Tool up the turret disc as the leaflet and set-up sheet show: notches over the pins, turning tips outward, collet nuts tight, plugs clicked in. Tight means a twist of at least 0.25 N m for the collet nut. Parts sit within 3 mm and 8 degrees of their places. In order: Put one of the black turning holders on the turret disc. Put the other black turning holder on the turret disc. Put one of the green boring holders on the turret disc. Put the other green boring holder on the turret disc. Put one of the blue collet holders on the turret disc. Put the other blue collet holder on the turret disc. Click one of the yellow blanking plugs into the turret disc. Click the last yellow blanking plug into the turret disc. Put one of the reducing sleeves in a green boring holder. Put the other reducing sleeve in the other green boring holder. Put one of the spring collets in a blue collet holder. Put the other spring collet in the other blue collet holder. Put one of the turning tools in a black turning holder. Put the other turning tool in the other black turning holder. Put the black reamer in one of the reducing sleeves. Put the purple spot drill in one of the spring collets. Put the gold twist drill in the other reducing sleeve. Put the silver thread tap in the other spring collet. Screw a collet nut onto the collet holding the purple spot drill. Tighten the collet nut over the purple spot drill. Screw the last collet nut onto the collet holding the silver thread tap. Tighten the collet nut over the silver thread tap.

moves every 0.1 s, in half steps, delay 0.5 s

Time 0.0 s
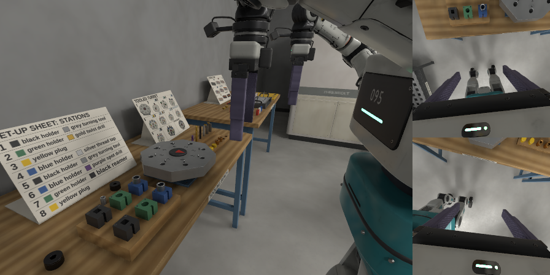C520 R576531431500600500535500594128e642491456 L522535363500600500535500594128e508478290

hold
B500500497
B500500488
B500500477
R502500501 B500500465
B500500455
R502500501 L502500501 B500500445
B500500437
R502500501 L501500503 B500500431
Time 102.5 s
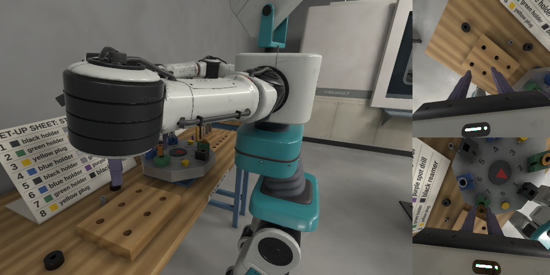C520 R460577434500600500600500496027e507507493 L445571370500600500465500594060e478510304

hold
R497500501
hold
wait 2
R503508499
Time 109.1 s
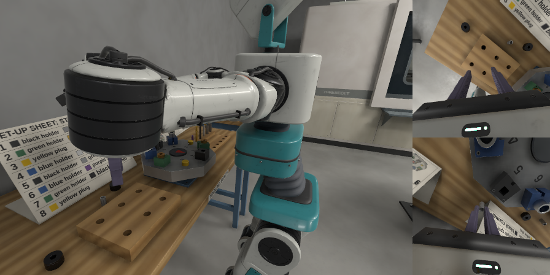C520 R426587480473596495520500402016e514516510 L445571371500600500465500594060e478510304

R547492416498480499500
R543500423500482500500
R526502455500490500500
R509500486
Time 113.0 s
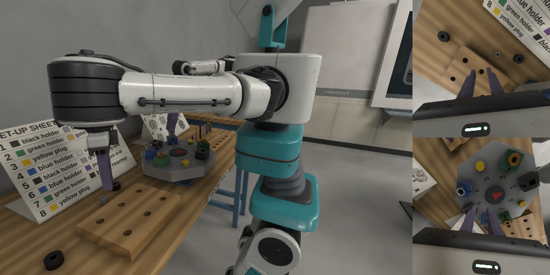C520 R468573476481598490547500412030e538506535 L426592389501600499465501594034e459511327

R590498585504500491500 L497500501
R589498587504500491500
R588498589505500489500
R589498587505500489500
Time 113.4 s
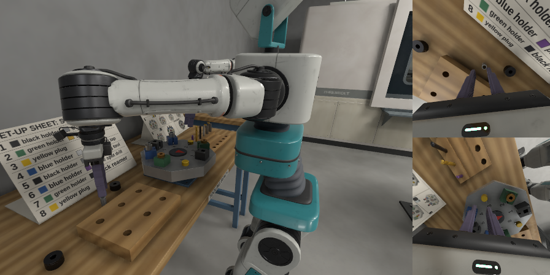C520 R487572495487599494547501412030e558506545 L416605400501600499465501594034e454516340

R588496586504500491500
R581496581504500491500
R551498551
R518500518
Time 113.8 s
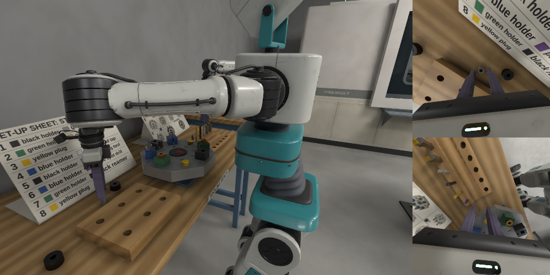C520 R506572514493600496547500412030e581509549 L415606400500600500465500594034e454516340

hold
L500500500
R502502501501500498500 L500502500
L500512500
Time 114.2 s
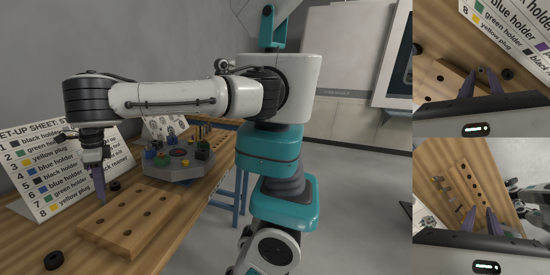C520 R523571531499600499547500412030e598512547 L415606400500600500465500594034e454516340

R500500500 L500524500
L500526500
L500522500
L500512500502498501500
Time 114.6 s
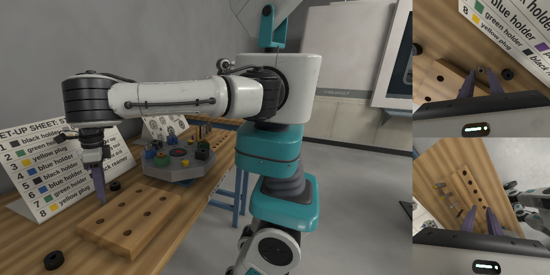C520 R524571532500600500547500412030e598512547 L415606400500600500465500594034e454516340

hold
L501500498500500500500
L500500500500500500466
hold
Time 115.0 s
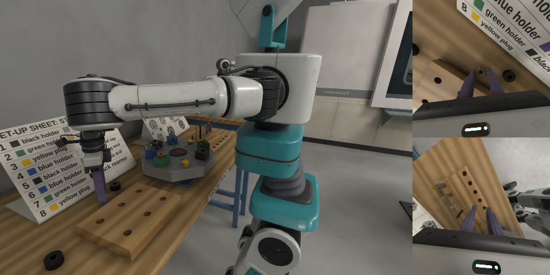C520 R524571532500600500547500412030e598512547 L415610400500600500465500594034e453518341

hold
hold
hold
hold
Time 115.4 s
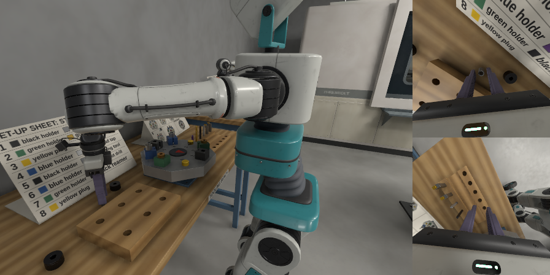C520 R524571532500600500547500412030e598512547 L415611400500600500465499594034e454519340

hold
hold
L500462500
L500428500
L502444501
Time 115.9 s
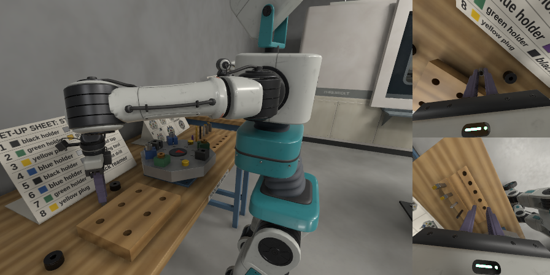C520 R524571532500600500547500412030e598512547 L415611400500600500465499594016e454519340

L501482498
hold
hold
L505448509500506500500e501470503
Re502492501 L510398520500510500500e503450504
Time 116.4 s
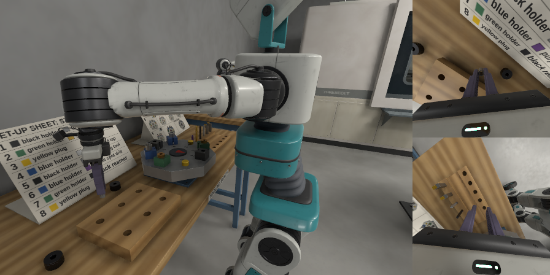C520 R524571532500600500547500412030e598512547 L415602400499600501465499594016e454515339

L521384539498510499500e499452515
L531400557498512499500
L541424577498512499500
L550444595500512500500
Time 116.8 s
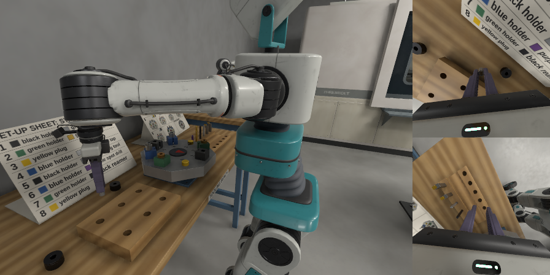C520 R524572532500600500547500412030e598513547 L416597401500600501466499594016e454512338

L555466604500512500500
L555482608500512500500
L558490612501512498500e499488590
L558492610503512499500e504488593
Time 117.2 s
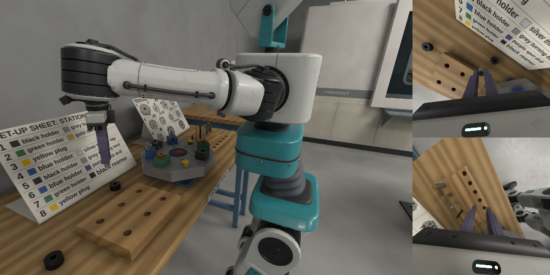C520 R524571532500600500547500412030e598511547 L422575413499600500474500597016e453503345

L557492609502510501500
L556492611502510501500
L556492611502512501500
L558494610502512501500
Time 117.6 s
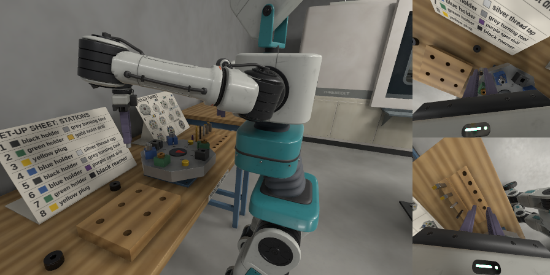C520 R524571532500600500547500412030e598511547 L434570437500600499484501599016e452500364

L558498610502512501500
L555506608502512501500
L550526599502512501500
L542544584502510501500
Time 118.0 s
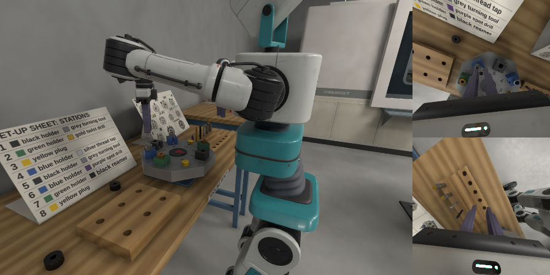C520 R524571532500600500547500412030e598511547 L445568458500600500491500600016e454499381

L522532551
L506512516
hold
hold
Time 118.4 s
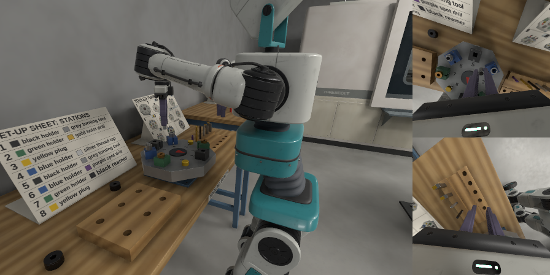C520 R524571532500600500547500412030e598511547 L459570484500600499501501600016e467502410

hold
hold
L499506502
L499514502
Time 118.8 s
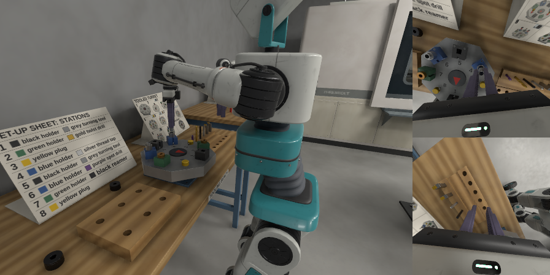C520 R524571532500600500547500412030e598511547 L462574491500600500503500600016e472505416

L499518502
L500516500
hold
hold
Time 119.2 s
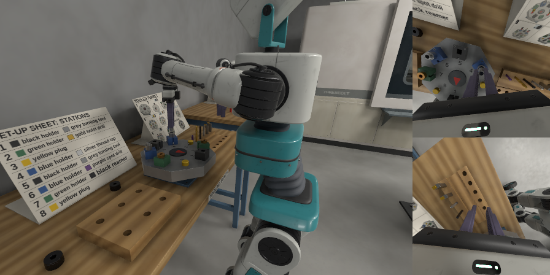C520 R524571532500600500547500412030e598511547 L462575491500600500503500600016e472506416

hold
L499512502
L499522502
L499520502
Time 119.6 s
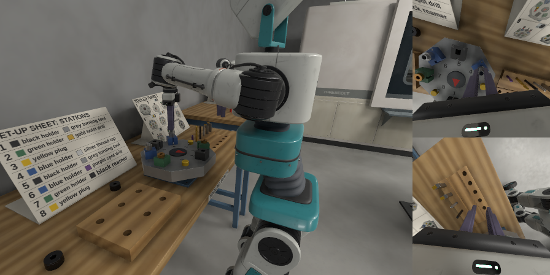C520 R524571532500600500547500412030e598511547 L462578491500600500503500600016e472507416

L500510500500500500515
L500504500500500500514
hold
hold
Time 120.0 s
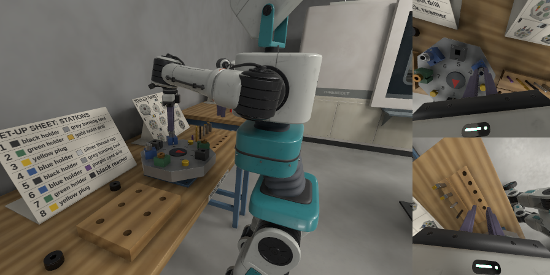C520 R524571532500600500547500412030e598511547 L461580491500600500503500600016e472508417

hold
hold
hold
hold
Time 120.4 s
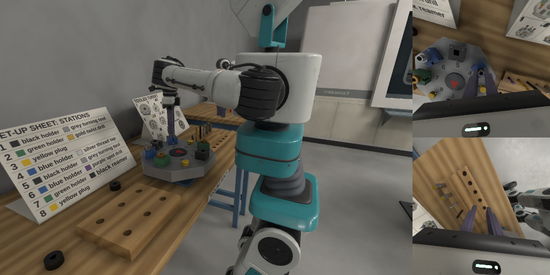C520 R524571532500600500547500412030e598511547 L461582491500600500503500600029e472509417

R489514537500520500505 L496464471
R479528572500540500500 L491432440
R477532585500548500500 L484440413e443448411
R477532586502550501500 L483468397
R477532586502550501505 L483486386
R477532586502550501497 L483494383
R477534586502552501500 L483498383
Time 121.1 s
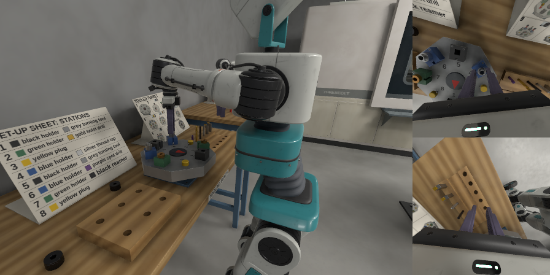C520 R523574538500600500538500407030e597511547 L461576487499600500503500600030e467504410

R477536585503552499500 L483502383
R478538583504548500507 L483502383
R480538575504540502500 L483502383e495496389
R487526545504524502500 L483502383
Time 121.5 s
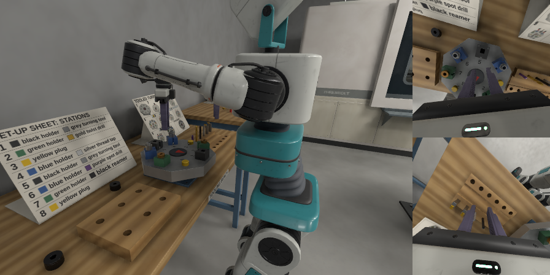C520 R518580554501600499506499400035e593512548 L458570468499600501503499600030e458499392

L483504383
R499500502502500501500 L481504382
L483502383
L483502383e538512396
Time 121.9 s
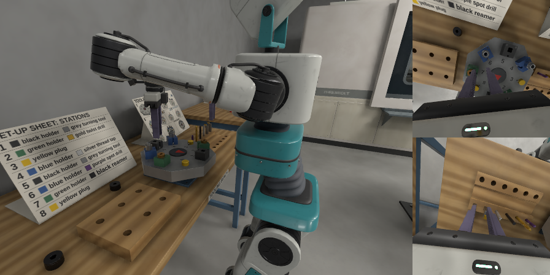C520 R513587572501600500468500405032e584514549 L454570442499600501503499600030e452498367

L482502385
L482502385
L482504385
L483502386
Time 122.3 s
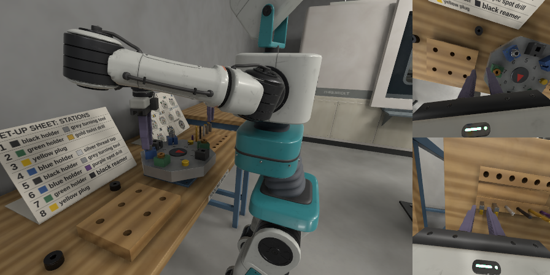C520 R512591578501600500458501409032e580514549 L450571414500600501503499600030e457501335

L485502393
L490500433
L495500478
hold
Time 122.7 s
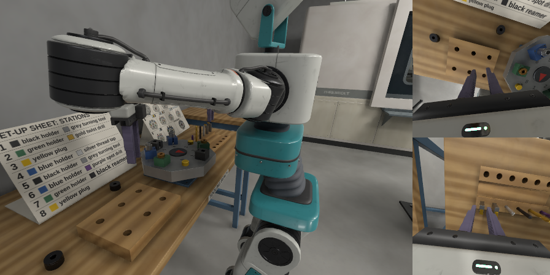C520 R512591578501600500459501409032e580514549 L447571389500600501503499600030e469506313

hold
hold
hold
R498530499499500502500
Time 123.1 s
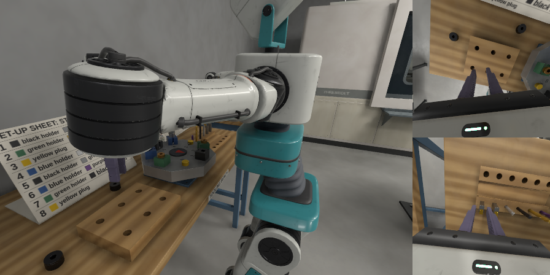C520 R512591578501600501459501409032e580514549 L444571371500600501503499600030e478510304

R497558496
R499558497
R500542500
R500522500
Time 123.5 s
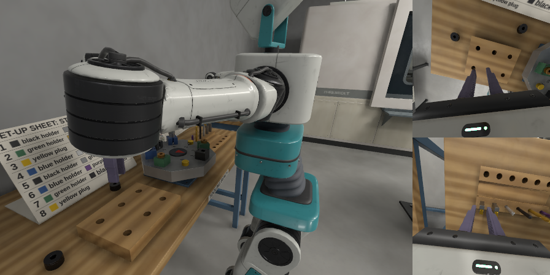C520 R512591578501600501459501409032e580514549 L444571371500600500503500600030e478510304

hold
R500500500
R500500500500500500468
hold
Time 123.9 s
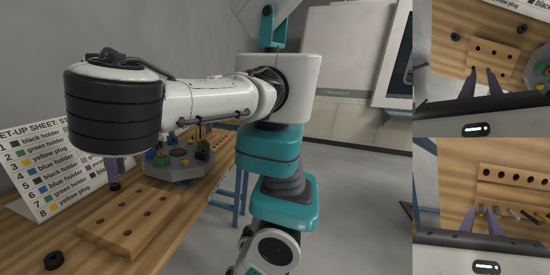C520 R511602577500600500459500409032e579518549 L444571371500600500503500600030e478510304

hold
hold
hold
hold
hold
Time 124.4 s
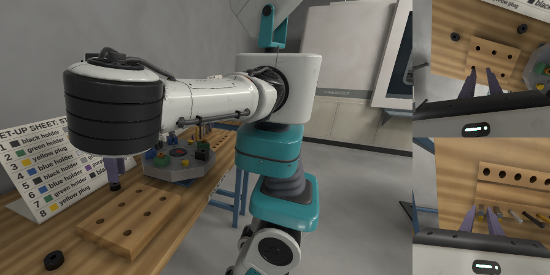C520 R511603577500600500459500409032e579518549 L444571371500600500503500600030e478510304

hold
R500452500e508480502
R502412501e513470500
R500430500e510476498
hold
R500498500
hold
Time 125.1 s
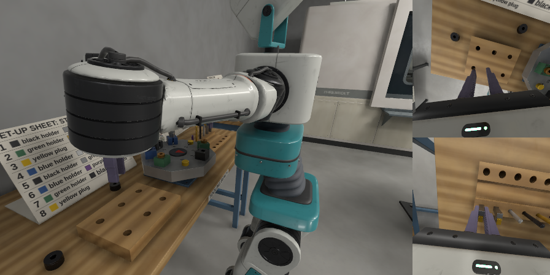C520 R511603577500600500459500409016e579518549 L444571371500600500503500600030e478510304

R499490497
R492450489
R484410477
R470404455
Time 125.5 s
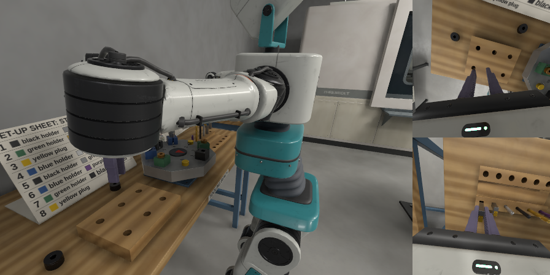C520 R511591578500600500459500409016e580514549 L444571371500600500503500600030e478510304

R456420435
R445442421
R438460411
R436476406e451480492
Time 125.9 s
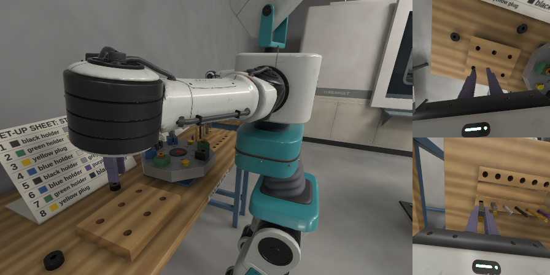C520 R510583576500600500459500409016e581511549 L444571371500600500503500600030e478510304

R435486403
R435490403
R435490403
R435490403499500502500
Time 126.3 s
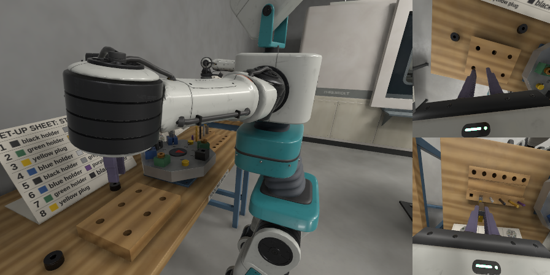C520 R502569564500600500459500409016e576507548 L444571371500600500503500600030e478510304

R435490403
R435490403e428482466
R435492405
R433490404
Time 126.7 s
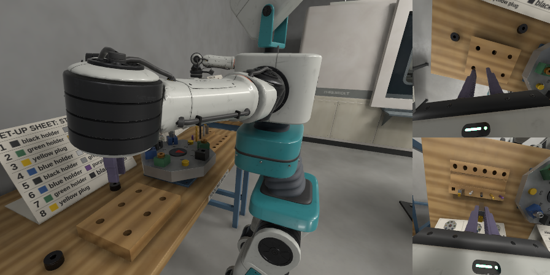C520 R488565542501600501459501409016e563504546 L444571371500600500503500600030e478510304

R435490403
R435492403
R435494405
R435502405
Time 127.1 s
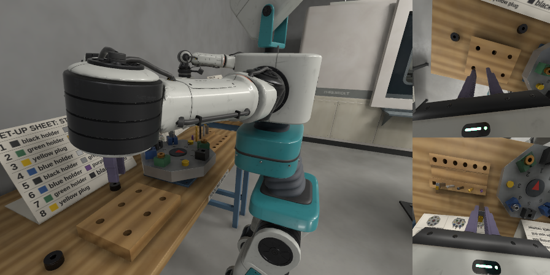C520 R473563518500600500459501409016e542500537 L444571371500600500503500600030e478510304

R438514406
R447540420
R458560440
R475544468
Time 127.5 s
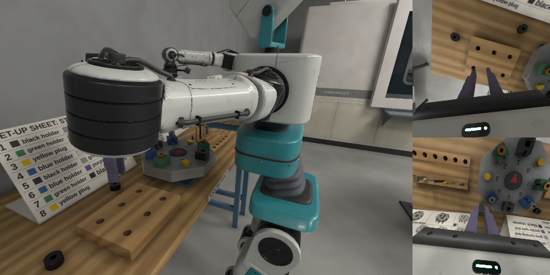C520 R460561499500600500459501409016e530499527 L444571371500600500503500600030e478510304

R493516492
R499500502
hold
R502500501
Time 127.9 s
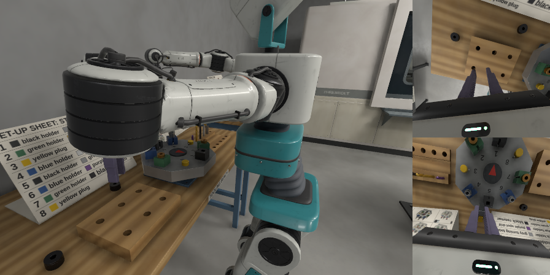C520 R446567478501600501459501409016e513503507 L444571371500600500503500600030e478510304

R504506500
R504512500
R503514499500502500500
R502512501
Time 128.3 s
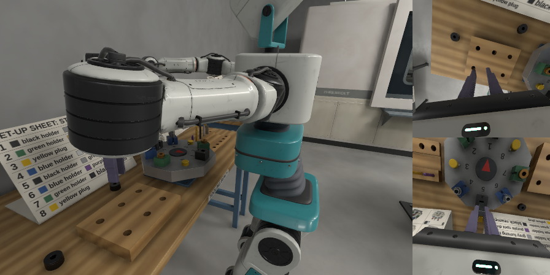C520 R444571475500600500459500409016e513504506 L444571371500600500503500600030e478510304

R502506501
hold
R500500500
hold
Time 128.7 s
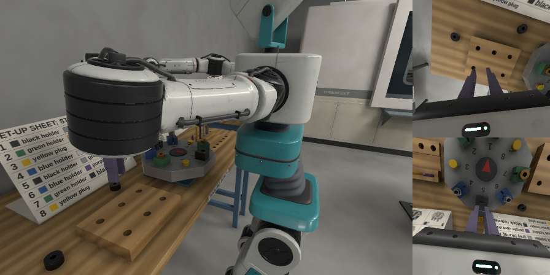C520 R445573475500600500459500409016e513505507 L444571371500600500503500600030e478510304

R500502500
R500516500
R500530500
R500526500
R500516500500500500514
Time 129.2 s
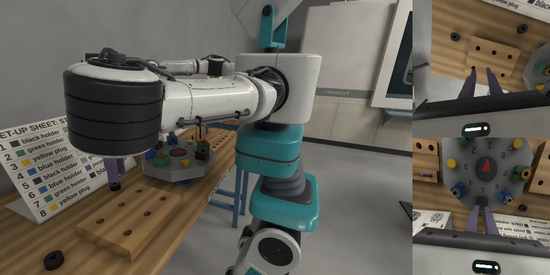C520 R445574475500600500458500409016e513506507 L444571371500600500503500600030e478510304

R500506500500500500512
hold
hold
hold
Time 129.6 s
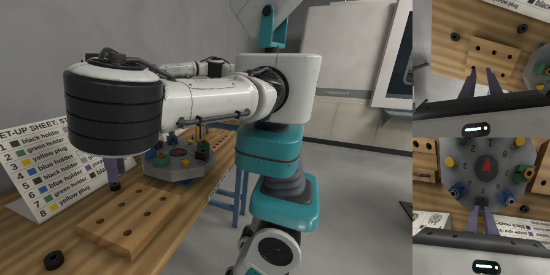C520 R445579475500600500458500409016e513508507 L444571371500600500503500600030e478510304

hold
hold
hold
R502448501500500500504
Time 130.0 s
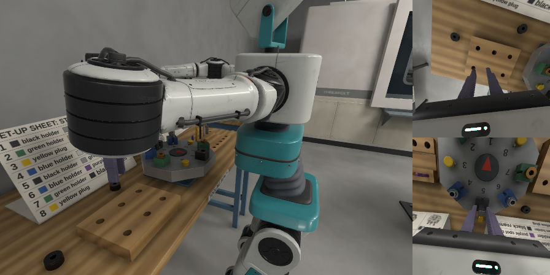C520 R445580475500600500458500409028e513509507 L444571371500600500503500600030e478510304

R504402506
R523410531
R544452561
R558490587
R566514598
R570524600e577506581
R568526599
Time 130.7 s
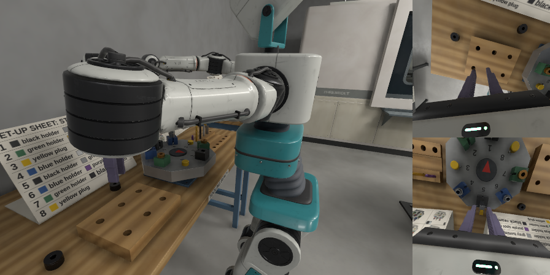C520 R447565477499600501458500409032e515501510 L444571371500600500503500600030e478510304

R568524599
R570526600
R570524600
R569524602
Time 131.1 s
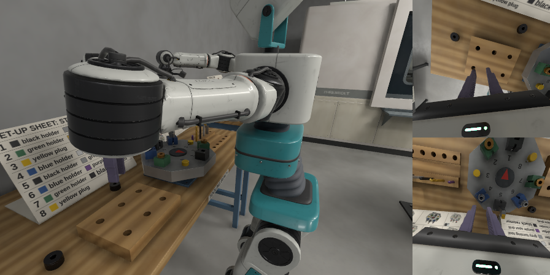C520 R460566498499600500458500409032e530501528 L444571371500600500503500600030e478510304

R569524602
R570524600
R568524599
R568524599e571510514
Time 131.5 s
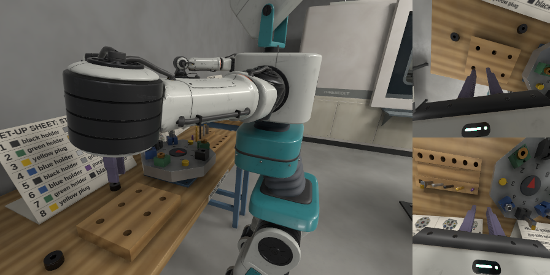C520 R475572520499600500458500409032e548505541 L444571371500600500503500600030e478510304

R570524600e566508509
R566528598e555510506
R553552579
R538568556 L500500500
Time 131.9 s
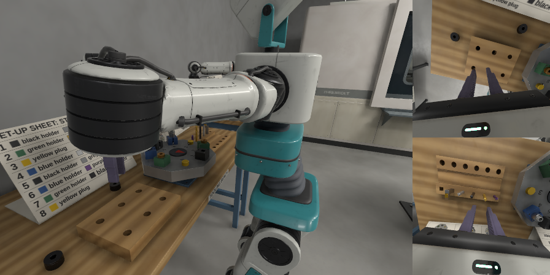C520 R490577542499600500458499409032e566509547 L444571371500600500503500600030e478510304

R519550529
R506516510
hold
hold
